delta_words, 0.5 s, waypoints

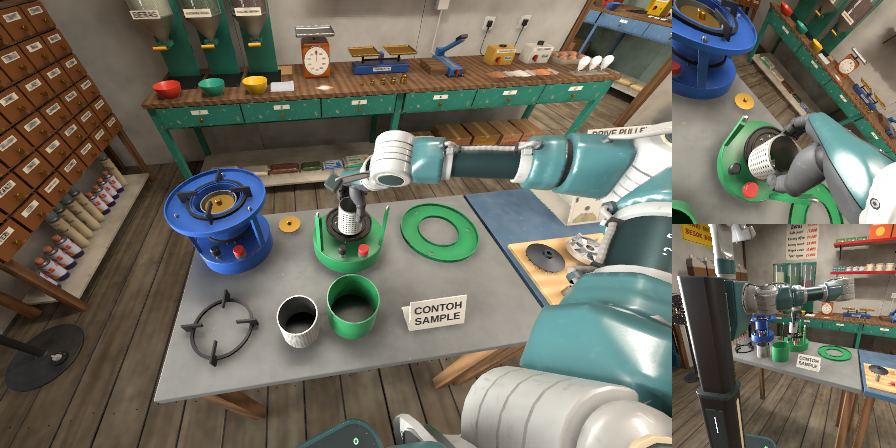R 37 436 442, 1 100 -1, -43 1 91, 54, tips 15 11 124, 24 81 125, 6 80 126, -10 43 56, -22 42 51. Base. Head -23 48. Camera 643, 0 74 67, 100 0 0

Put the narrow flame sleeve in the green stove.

R left 1 down 19 away 49 tipaway 0 close 15t500513499i499495500m500494499r500500500l500500500 B500500500
